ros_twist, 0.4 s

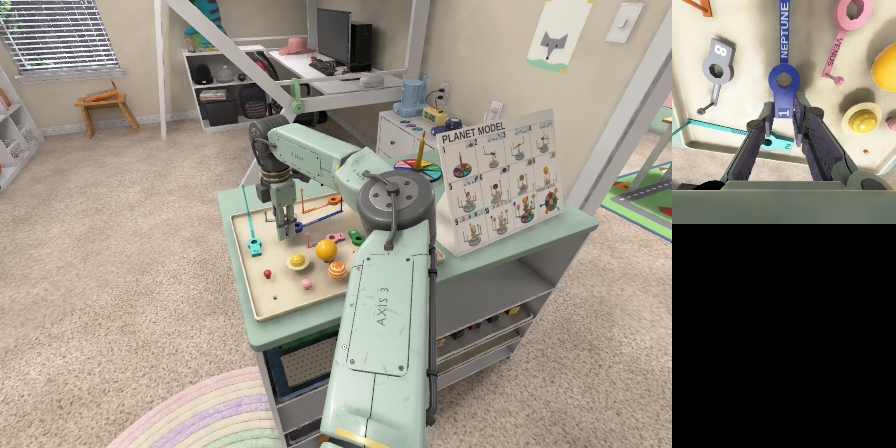R 866 82 48, 0 0 -100, -86 -50 0, 23. Base. Camera 243 -6 533, 79 -6 -61, -7 -100 0

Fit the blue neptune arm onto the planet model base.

twist: {linear: {x: 0.000, y: -0.001, z: 0.202}, angular: {x: 0.00, y: 0.00, z: 0.00}}
gripper: {position: 0.018}
cmd_vel: {linear: {x: 0.000, y: 0.000}, angular: {z: 0.000}}
